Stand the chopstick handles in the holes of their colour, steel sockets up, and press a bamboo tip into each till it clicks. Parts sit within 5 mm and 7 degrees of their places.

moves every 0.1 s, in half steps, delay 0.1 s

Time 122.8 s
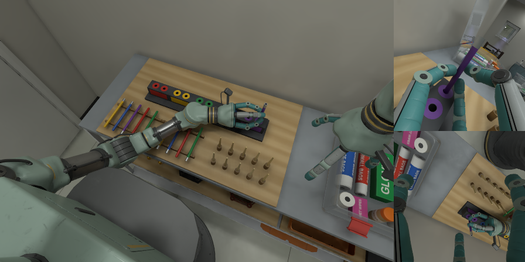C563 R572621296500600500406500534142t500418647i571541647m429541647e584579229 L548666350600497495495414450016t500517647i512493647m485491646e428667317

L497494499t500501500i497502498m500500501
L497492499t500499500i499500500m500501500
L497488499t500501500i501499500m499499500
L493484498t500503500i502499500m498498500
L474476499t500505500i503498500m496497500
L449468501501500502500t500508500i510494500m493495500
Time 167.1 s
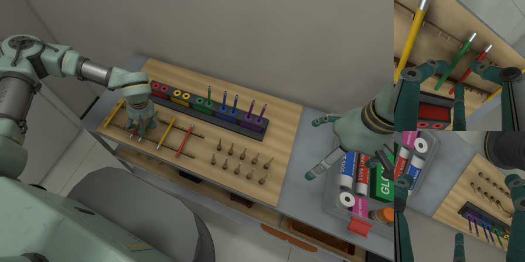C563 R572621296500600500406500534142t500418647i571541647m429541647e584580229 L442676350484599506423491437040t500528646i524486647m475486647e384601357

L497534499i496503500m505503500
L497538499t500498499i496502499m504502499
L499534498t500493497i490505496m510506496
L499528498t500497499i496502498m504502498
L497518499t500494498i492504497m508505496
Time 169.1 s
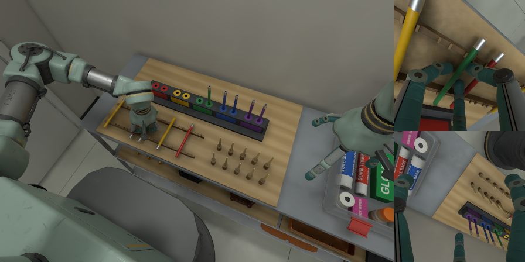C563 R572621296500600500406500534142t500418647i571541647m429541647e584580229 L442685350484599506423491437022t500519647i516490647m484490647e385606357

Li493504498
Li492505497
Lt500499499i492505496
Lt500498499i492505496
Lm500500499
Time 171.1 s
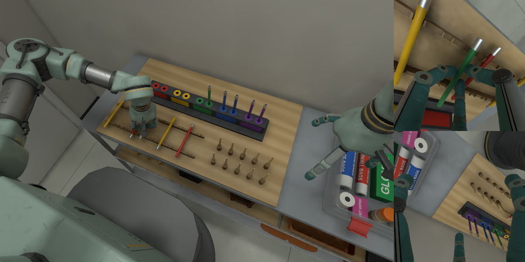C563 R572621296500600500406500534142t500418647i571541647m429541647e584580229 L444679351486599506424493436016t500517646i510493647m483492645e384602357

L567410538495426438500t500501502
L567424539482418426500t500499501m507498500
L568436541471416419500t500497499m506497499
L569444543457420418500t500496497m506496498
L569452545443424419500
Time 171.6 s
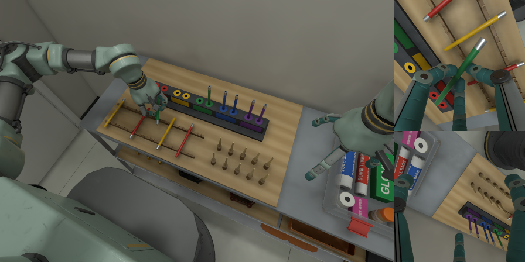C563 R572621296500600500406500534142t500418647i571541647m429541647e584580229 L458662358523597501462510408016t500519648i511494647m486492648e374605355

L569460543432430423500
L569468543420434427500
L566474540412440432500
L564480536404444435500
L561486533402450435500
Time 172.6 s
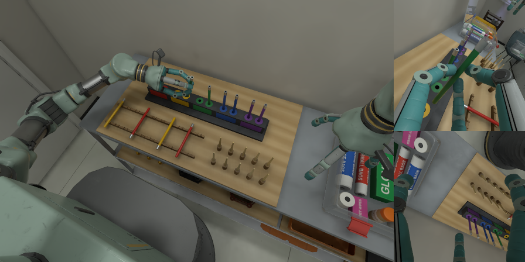C563 R572621296500600500406500534142t500418647i571541647m429541647e584580229 L487651372597517482504419442016t500517646i512493647m487490647e374646340

L528516507491480482500
hold
hold
hold
hold
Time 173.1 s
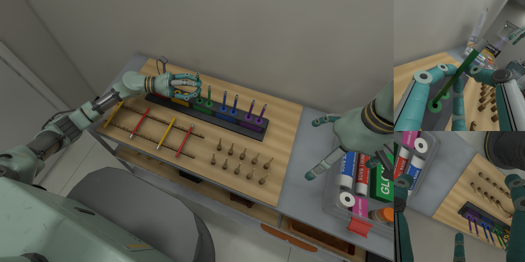C563 R572621296500600500406500534142t500418647i571541647m429541647e584580229 L494653374600500495497413450016t500517646i512493647m487490647e380657332

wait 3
L499496496
hold
L499496496
hold
hold
L499500498494500502500
L500500500488500502500
L500504500488500502500
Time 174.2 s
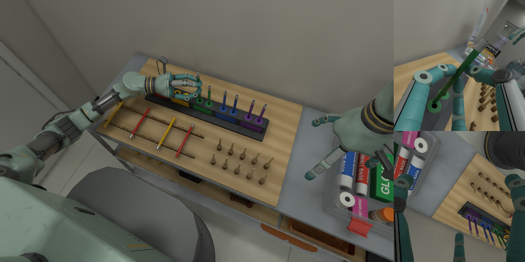C563 R572621296500600500406500534142t500418647i571541647m429541647e584580229 L494653374600500495498413451016t500517646i512493647m487490647e380657332

L500508500491500503500
L499514498494500502500
L499520498
L499530498
L497538499
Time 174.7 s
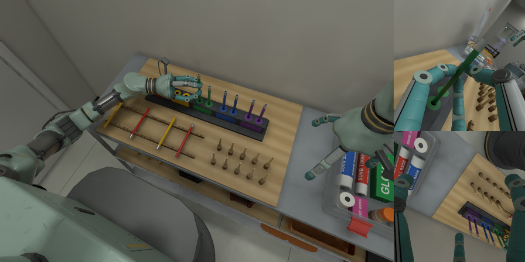C563 R572621296500600500406500534142t500418647i571541647m429541647e584580229 L494656374600502495499410456016t500517646i512493647m487490647e381658332

L499542498
L497542499
L497536499
L497528499
L499516498
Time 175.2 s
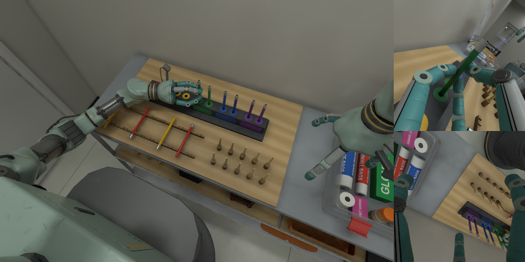C563 R572621296500600500406500534142t500418647i571541647m429541647e584580229 L494664374600502495499410456016t500517646i512493647m487490647e383661330

hold
hold
hold
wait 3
L496496499
hold
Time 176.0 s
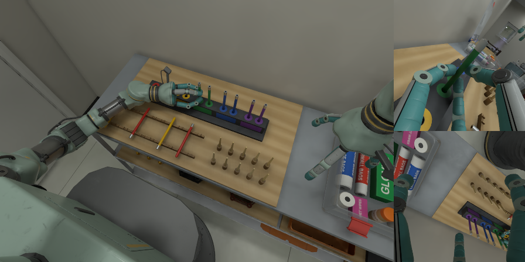C563 R572621296500600500406500534142t500418647i571541647m429541647e584580229 L494666374600502495499410456016t500517646i512493647m487490647e384662329

hold
L497498499
hold
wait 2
L499494498t500500501i496502498m499501500
L499492498t500499500i499500500m501500500
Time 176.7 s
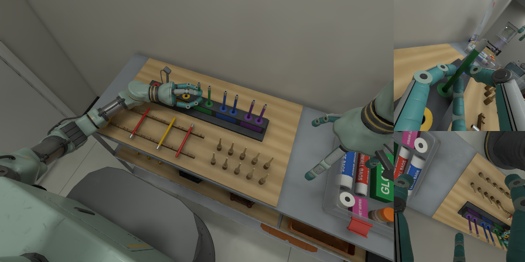C563 R572621296500600500406500534142t500418647i571541647m429541647e584580229 L494666374600502495499410456016t500517646i512493647m487490647e384662329

L497488499t500501500i501499500m499499500
L493486498t500503499i502499500m498498500
L476476498t500505500i503499500m497497500
L456464497504504505500t500508500i510495499m493496500
L439458490526516525500t500508500i511494499m491496499
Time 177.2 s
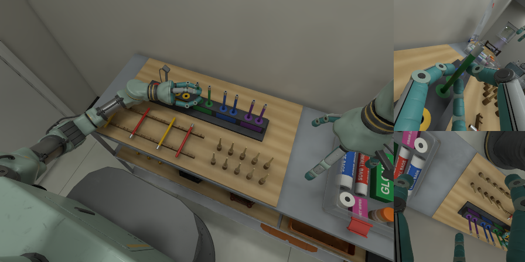C563 R572621296500600500406500534142t500418647i571541647m429541647e584580229 L493664374600502495499410456023t500521646i515492647m484489647e382661329

L427458482551530546500t500505500i508495500m493498500
L431466474576542558500i504497500
L438480469592552560500i501499500
L447490464602558559500m499500500
L453496458603564556500
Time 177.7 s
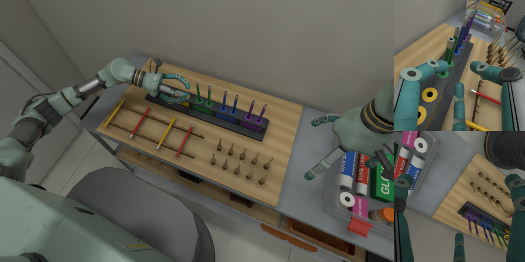C563 R572621296500600500406500534142t500418647i571541647m429541647e584580229 L480659370591537481509437423039t500528647i524486647m476486647e369643340

L454502451601568555500
L454506444597570556500
L454512438592574560500
L454518432585578565500
L457526428575582571500
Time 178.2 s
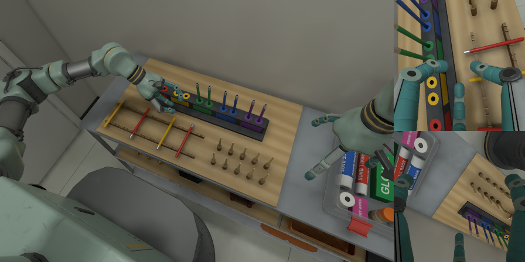C563 R572621296500600500406500534142t500418647i571541647m429541647e584580229 L471662359559579485478498403040t500528647i524486647m476486647e368622349

L458532426561584576500
L461542429546584575500
L463550433531580568500
L470552447518560551500
L478548461509538531500e560502506
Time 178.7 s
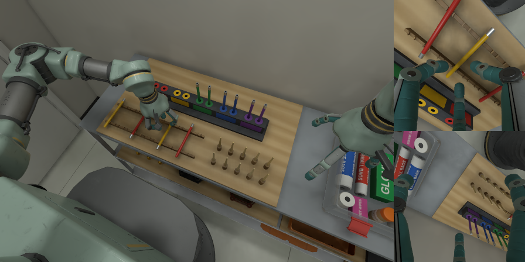C563 R572621296500600500406500534142t500418647i571541647m429541647e584580229 L462671346510599498427506432040t500528647i524486647m476486647e385606357

L486534478
L491518488500508506500
hold
hold
hold
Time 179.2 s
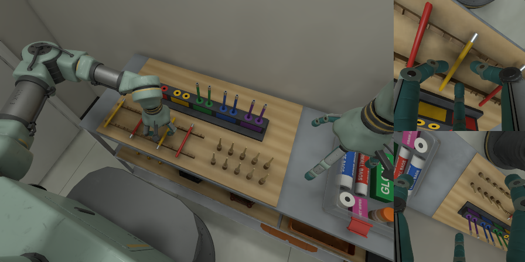C563 R572621296500600500406500534142t500418647i571541647m429541647e584580229 L460676342500600500419500442040t500528647i524486647m476486647e392606358

L497512499t500496500i496502500m504502500
L497524499t500495500m505503500
L497536499t500495500i496503500
L498538501t500496499i495503498m505503498
L498536501t500499500i498501500m501501500
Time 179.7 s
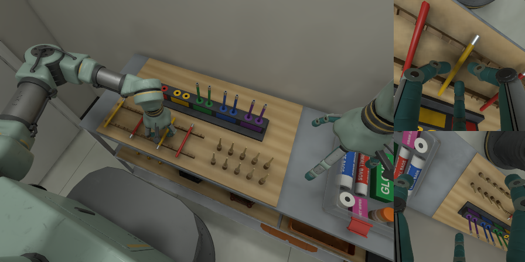C563 R572621296500600500406500534142t500418647i571541647m429541647e584580229 L460680342500600500419500442030t500523647i520488647m480489647e392608358

L497530499
L497518499
hold
hold
hold
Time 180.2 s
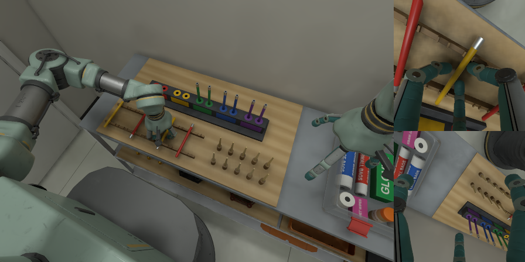C563 R572621296500600500406500534142t500418647i571541647m429541647e584580229 L460685342500600500419500442028t500522647i519489647m481489647e393612357

hold
Lt500495500i495503500m504502500
hold
Li495503500m504502500
Li494504499
Li494504498
Li493504498
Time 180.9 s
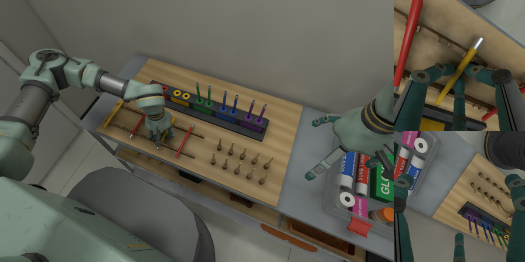C563 R572621296500600500406500534142t500418647i571541647m429541647e584580229 L460685342500600500419500442018t500517647i514492647m485491647e393612357

Li493504497
Lt500499500m502500499
hold
Lt500498499m503499498
Lt500497499m504499499
Lm504499499
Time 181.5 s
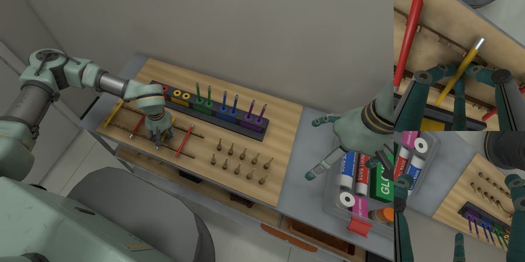C563 R572621296500600500406500534142t500418647i571541647m429541647e584580229 L460685342500600500419500442016t500518647i512494647m485492646e393612357

hold
hold
L499472503
L500442511499496496500
L505408532496478484500
L506390553494454470500
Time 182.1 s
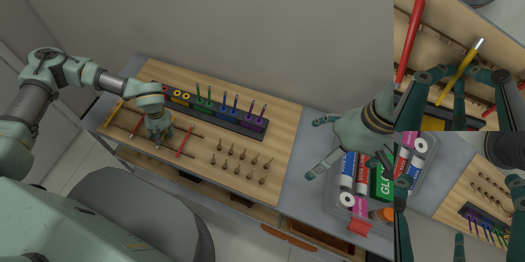C563 R572621296500600500406500534142t500418647i571541647m429541647e584580229 L460682343500600500419500441016t500517647i512493647m485491646e392610357

L509392567485428452500
L509406573476412439500
L510424575460406430500
L511436577446410426500
L514446580431416427500e417582453
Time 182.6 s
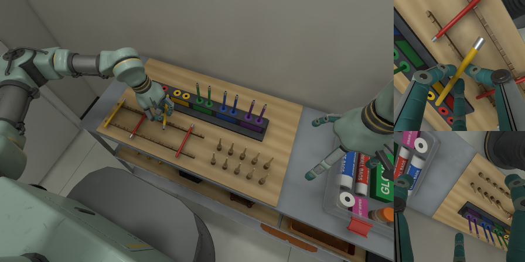C563 R572621296500600500406500534142t500418647i571541647m429541647e584580229 L464663355531595495454511412016t500517647i512493647m485491646e375609354

L517454577420422431500
L520462574409428435500
L522470567399434439500
L524478559393440441500
L527486552391446440500
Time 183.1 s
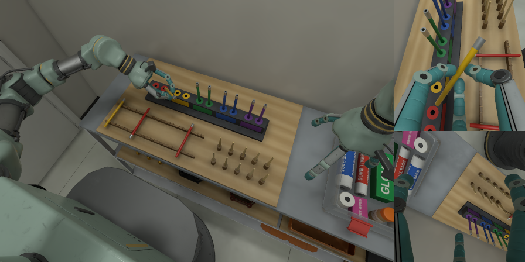C563 R572621296500600500406500534142t500418647i571541647m429541647e584580229 L469654369575563480502467406016t500517647i512493647m485491646e363625346

L534492547401452432500
L539500543416454426500
L540512534446458439500
L536520523470464458500
L526516512488474479500
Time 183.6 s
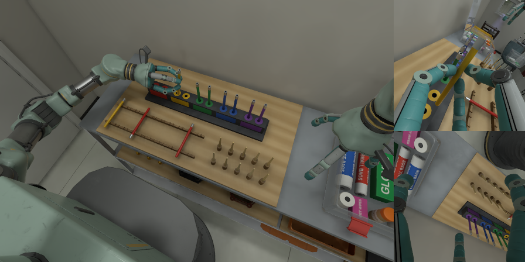C563 R572621296500600500406500534142t500418647i571541647m429541647e584580229 L477651378598510485500416446016t500517647i512493647m485491646e369647337

hold
L504502501499494496500
L499500498
hold
hold
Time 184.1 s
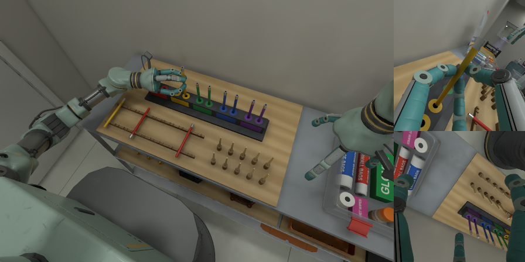C563 R572621296500600500406500534142t500418647i571541647m429541647e584580229 L480653381600500496498413450016t500517647i512493647m485491646e372654332

hold
hold
L501496496
hold
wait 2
L499500498501500497500
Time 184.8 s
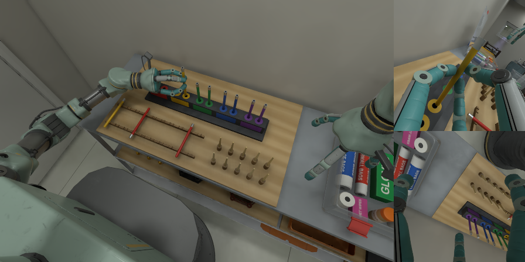C563 R572621296500600500406500534142t500418647i571541647m429541647e584580229 L480653380600500496498413450016t500517647i512493647m485491646e372654332

L500502500
L500506500
L500508500
L499514498
L497520499
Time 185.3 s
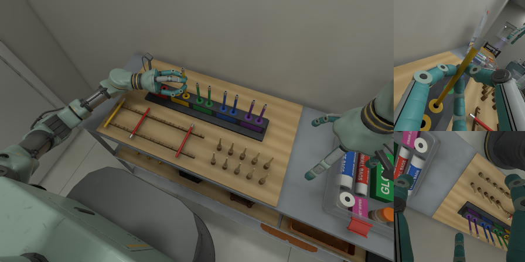C563 R572621296500600500406500534142t500418647i571541647m429541647e584580229 L480655381600499496497414450016t500517647i512493647m485491646e372655332

L497530499
L497538499
L499542498
L499542498
L499534498
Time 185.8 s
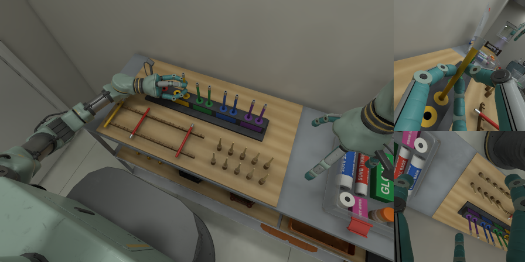C563 R572621296500600500406500534142t500418647i571541647m429541647e584580229 L480662381600499495497414450016t500517647i512493647m485491646e374657330

L499526498
hold
L499506496
hold
hold
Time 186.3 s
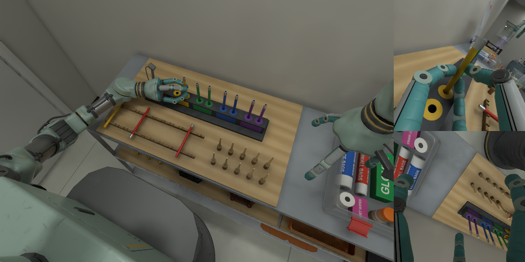C563 R572621296500600500406500534142t500418647i571541647m429541647e584580229 L480666381600499495497414450016t500517647i512493647m485491646e376659329

hold
L497498499
L497498499499500498500
L497496499t500501500i497502499m500501500
L497494499t500501500i499500500m501500500
L497492499t500501500i501499500m499499500
L497488499t500502500i502499500m498498500
L487480498t500504500i503498499m496497500
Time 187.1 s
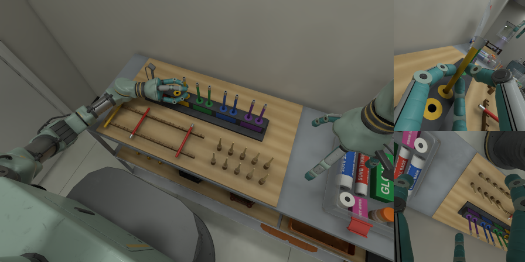C563 R572621296500600500406500534142t500418647i571541647m429541647e584580229 L480666381600499495497413450018t500518647i513493647m484492647e376659329

L466470500501500502500t500508500i510495499m493495500
L438462499495506517500t500508500i511494500m493496500
L410460498484518544500
L394462494472522570500
L389472493460518589500i501499500
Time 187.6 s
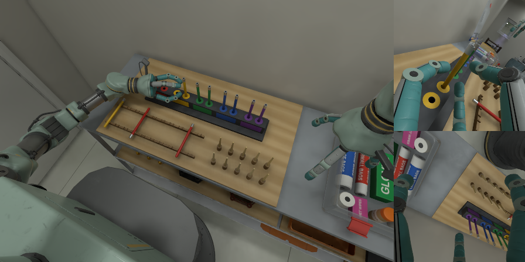C563 R572621296500600500406500534142t500418647i571541647m429541647e584580229 L473661380600506492502412452037t500527647i523487647m477487647e368653332

L386486490455502599500
L385496487455484604500
L382502485460466602500
L382508481465452598500
L384512480471440591500
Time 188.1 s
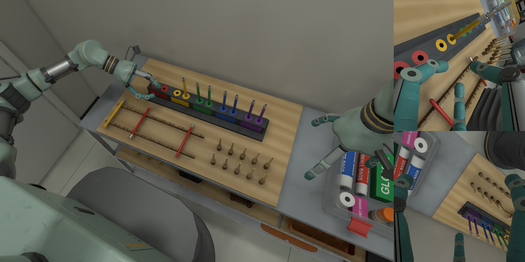C563 R572621296500600500406500534142t500418647i571541647m429541647e584580229 L451660378578560481556420477040t500528647i524486647m476486647e353623341

L386518480476430587500
L389524481482422585500
L391528480488414583500
L393536481493416579500
L398544482496424572500
